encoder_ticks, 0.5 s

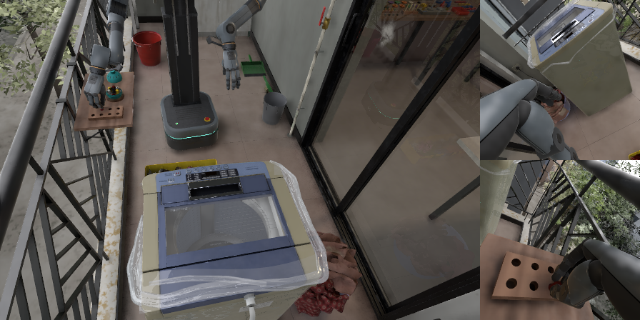R joints 10 26 -1 74 2 -49 38, 594 -484 865, 6 -4 -100, 85 -52 7, 5, tips 17 35 124, 24 56 125, 6 57 125, -13 40 62. L joints 53 49 -79 98 26 -57 81, 620 116 946, 0 0 -100, -100 0 0, 96, tips 17 13 122, 29 -106 123, 6 -107 125, -18 -107 121. Torso joints 795. Base. Camera 1742 -236 1770, -58 25 -77, 29 95 9
2158,2346,2036,2886,2074,1487,2483,5,17,35,124,24,56,125,6,57,125,-13,40,62,2647,2606,1147,3158,2344,1400,2970,96,17,13,122,29,-106,123,6,-107,125,-18,-107,121,795,0,0,2048

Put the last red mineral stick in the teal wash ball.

2085,2351,2058,3077,2083,1373,2470,0,18,45,120,24,51,123,6,52,122,-13,41,58,2646,2608,1147,3160,2343,1399,2970,96,17,13,122,29,-106,123,6,-107,125,-18,-107,121,795,0,0,2048
